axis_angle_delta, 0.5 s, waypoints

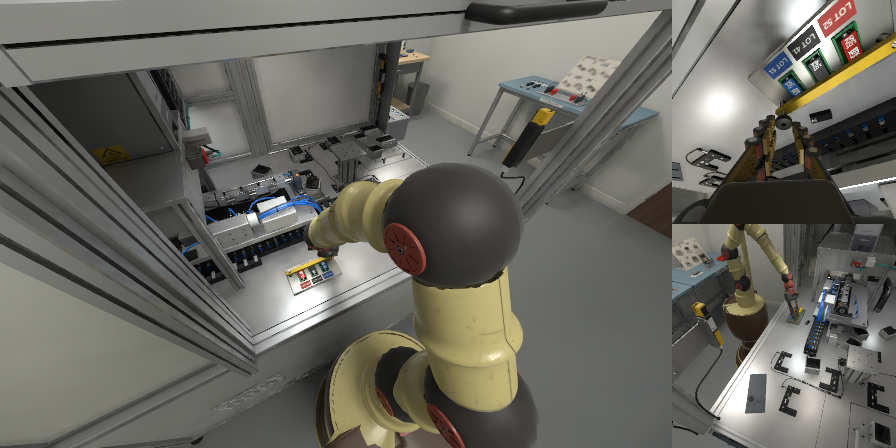R 496 -41 89, 36 -27 -89, 59 80 0, 27. Base. Camera 45 157 799, 59 -29 -75, -44 -90 0

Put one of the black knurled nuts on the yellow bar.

position: -0.1 0.0 -0.5; gripper: 0.0
base: 0.0 0.0 0.0
